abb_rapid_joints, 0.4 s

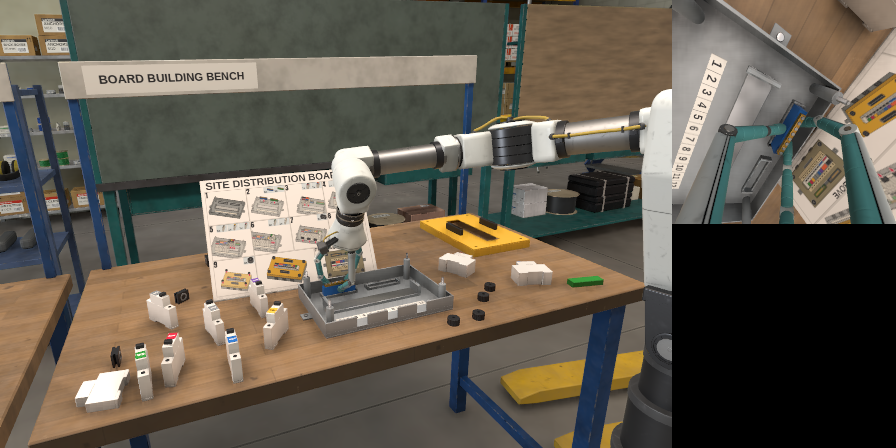R joints 81 -11 -90 54 -119 82 -98, 615 211 24, 33 -8 -94, 91 -24 34, 24, tips 0 -2 195, 20 17 201, -19 18 201. Torso joints 379. Base. Camera -191 760 497, 79 -53 -30, -57 -82 -3
MoveAbsJ [81.4,-10.8,-90.0,53.6,-118.9,81.9,-98.1], vmax, fine, tool0;
g_MoveTo 23.9;
Set_thumb [0.0,-2.2,195.1];
Set_index [20.3,17.1,201.1];
Set_middle [-19.2,18.2,200.8];
Set_torso [379.1];
Set_base [0.0,0.0,0.0];

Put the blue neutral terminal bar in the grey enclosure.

MoveAbsJ [81.0,-11.0,-90.1,53.3,-119.0,81.7,-97.7], vmax, fine, tool0;
g_MoveTo 9.4;
Set_thumb [0.0,26.5,180.3];
Set_index [7.5,-8.8,194.2];
Set_middle [-7.2,-6.8,193.9];
Set_base [0.0,-0.1,0.0];
